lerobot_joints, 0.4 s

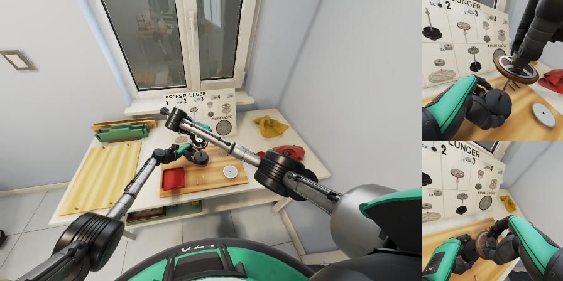R joints 48 3 -57 74 2 -106 96, 528 -26 956, 1 0 -100, 63 -77 1, 26, tips 15 26 124, 24 67 125, 6 67 125, -10 40 66, -22 39 60. L joints 28 6 -25 51 78 -43 -17, 531 -17 825, -19 -74 -65, -97 25 0, 40, tips 16 -9 124, 16 -83 125, 6 -45 63, -10 -43 56, -22 -42 51. Torso joints 380. Base. Head -9 47. Camera 86 -12 1437, 66 -10 -74, -15 -99 0
{"right_j1.pos": 48.3, "right_j2.pos": 2.6, "right_j3.pos": -57.5, "right_j4.pos": 74.1, "right_j5.pos": 2.5, "right_j6.pos": -106.2, "right_j7.pos": 96.0, "right_grip.pos": 27, "right_thumb_x.pos": 15.1, "right_thumb_y.pos": 26.0, "right_thumb_z.pos": 124.3, "right_index_x.pos": 24.2, "right_index_y.pos": 66.7, "right_index_z.pos": 125.2, "right_middle_x.pos": 6.4, "right_middle_y.pos": 67.4, "right_middle_z.pos": 125.0, "right_ring_x.pos": -10.2, "right_ring_y.pos": 40.5, "right_ring_z.pos": 66.0, "right_little_x.pos": -21.7, "right_little_y.pos": 38.7, "right_little_z.pos": 59.8, "left_j1.pos": 28.3, "left_j2.pos": 5.8, "left_j3.pos": -25.2, "left_j4.pos": 50.5, "left_j5.pos": 77.6, "left_j6.pos": -43.1, "left_j7.pos": -16.6, "left_grip.pos": 42, "left_thumb_x.pos": 16.4, "left_thumb_y.pos": -8.7, "left_thumb_z.pos": 124.3, "left_index_x.pos": 16.5, "left_index_y.pos": -83.5, "left_index_z.pos": 125.4, "left_middle_x.pos": 6.1, "left_middle_y.pos": -44.8, "left_middle_z.pos": 63.1, "left_ring_x.pos": -10.0, "left_ring_y.pos": -42.9, "left_ring_z.pos": 56.2, "left_little_x.pos": -22.0, "left_little_y.pos": -41.9, "left_little_z.pos": 50.7, "t1.pos": 379.5, "forward.pos": 0.0, "left.pos": 0.0, "turn_left.pos": 0.0, "pan.pos": -8.7, "tilt.pos": 46.7}

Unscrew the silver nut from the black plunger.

{"right_j1.pos": 48.2, "right_j2.pos": 3.6, "right_j3.pos": -57.5, "right_j4.pos": 75.2, "right_j5.pos": 3.2, "right_j6.pos": -105.3, "right_j7.pos": 94.0, "right_grip.pos": 17, "right_thumb_x.pos": 15.2, "right_thumb_y.pos": 27.2, "right_thumb_z.pos": 124.4, "right_index_x.pos": 24.0, "right_index_y.pos": 59.0, "right_index_z.pos": 125.3, "right_middle_x.pos": 6.4, "right_middle_y.pos": 59.9, "right_middle_z.pos": 125.1, "right_ring_x.pos": -10.3, "right_ring_y.pos": 40.6, "right_ring_z.pos": 66.1, "right_little_x.pos": -21.4, "right_little_y.pos": 38.6, "right_little_z.pos": 59.8, "left_j1.pos": 28.3, "left_j2.pos": 5.4, "left_j3.pos": -25.2, "left_j4.pos": 49.5, "left_j5.pos": 77.7, "left_j6.pos": -42.7, "left_j7.pos": -17.4, "left_grip.pos": 26, "left_thumb_x.pos": 15.1, "left_thumb_y.pos": -42.6, "left_thumb_z.pos": 118.2, "left_index_x.pos": 18.1, "left_index_y.pos": -51.8, "left_index_z.pos": 119.1, "left_middle_x.pos": 6.1, "left_middle_y.pos": -44.4, "left_middle_z.pos": 63.2, "left_ring_x.pos": -10.2, "left_ring_y.pos": -42.7, "left_ring_z.pos": 56.1, "left_little_x.pos": -21.6, "left_little_y.pos": -41.9, "left_little_z.pos": 50.5, "t1.pos": 379.2, "forward.pos": 0.0, "left.pos": 0.1, "turn_left.pos": 0.0, "pan.pos": -8.6, "tilt.pos": 46.7}
